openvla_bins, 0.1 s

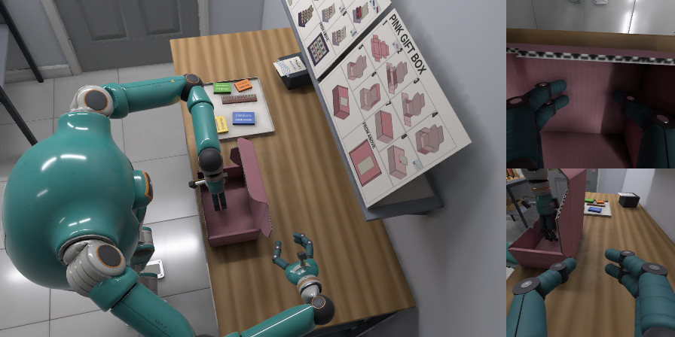R 102 214 1212, -27 -57 78, 95 -29 12, 38, tips 0 -28 146, 12 27 147, -12 27 146. L -117 92 1427, 3 50 87, -21 -85 49, 60, tips 0 38 145, 12 -40 146, -12 -37 146. Base. Camera 2120, 7 -51 -86

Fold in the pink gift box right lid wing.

130 127 136 120 117 129 78 128 128 128 128 128 128 128 128 128 128 128 128 128 128 128 141 128 128 128 128 128 129 128 128 128 128 128 128
